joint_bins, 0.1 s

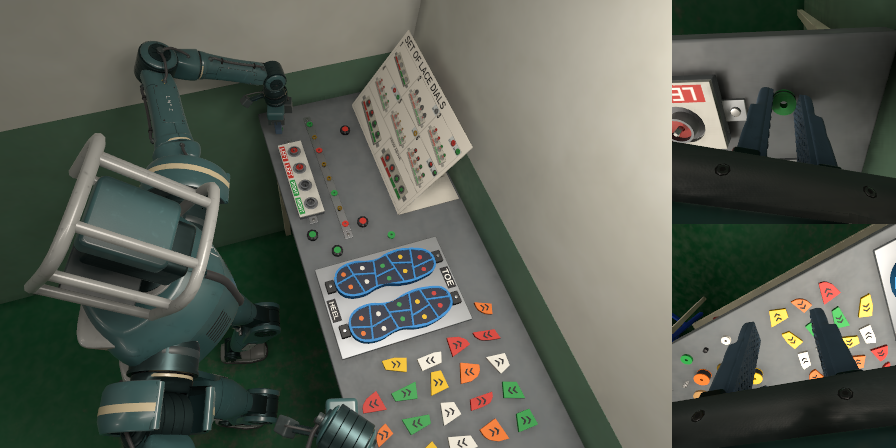R joints 129 63 -97 115 -62 107 -124, 350 -270 311, 0 0 -100, 0 100 0, 44. L joints 63 113 -90 98 98 -64 -17, 209 620 31, -1 0 -100, 0 100 0, 20. Torso joints 409. Base. Camera 317 -295 1156, 4 45 -89, 100 -4 3

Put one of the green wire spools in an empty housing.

128 128 128 128 128 128 128 102 128 131 139 138 127 119 137 38 128 128 128 128
